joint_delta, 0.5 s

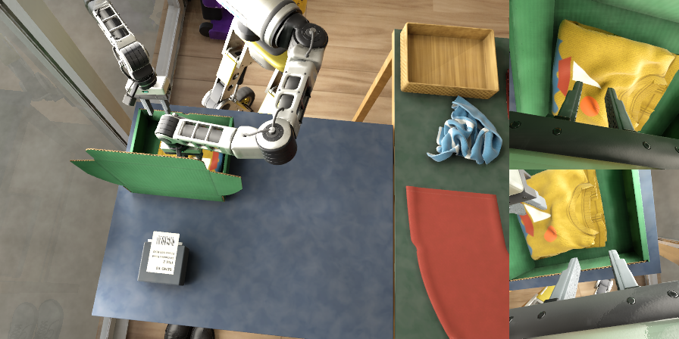R joints 89 29 -89 109 85 -75 42, 415 -15 132, 12 26 -96, 64 -76 -13, 44. L joints 100 31 -112 97 -81 80 -78, 434 144 78, -9 9 -99, 63 -77 -13, 34. Torso joints 375. Base. Camera 576 561 1220, -20 -21 -96, -71 71 0

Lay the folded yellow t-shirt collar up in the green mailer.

R479456479471463512517503 L474413521340514515433507 B500500500
